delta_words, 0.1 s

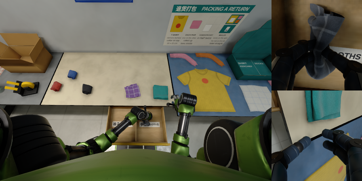R 292 781 326, 0 77 64, 0 -64 77, 20, tips 0 -19 145, 12 18 146, -12 18 146. L 79 929 214, -1 100 5, 100 1 1, 1, tips 0 14 145, 12 -5 146, -12 -4 146. Base. Head 0 62. Camera 1665, 0 88 47, 100 0 0

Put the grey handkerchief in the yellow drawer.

R right 0 close 1t500500501i500500500m500500500 L right 11 down 9 away 1 tipaway 0 close 1t500487495i500510496m500510496 B500500500 E501500
